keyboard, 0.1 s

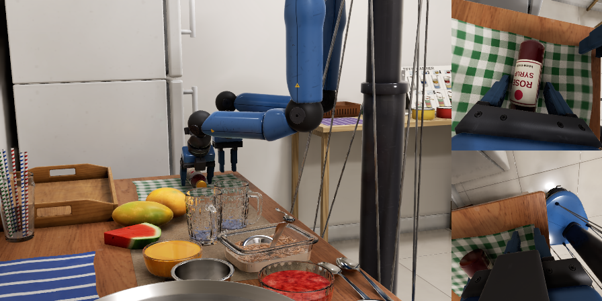R -1 388 1744, 0 100 0, 97 0 23, 31. L -101 394 1613, -11 86 49, 97 0 23, 73. Base. Camera 1176, 0 18 98, 100 2 0

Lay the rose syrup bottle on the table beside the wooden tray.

L> z6
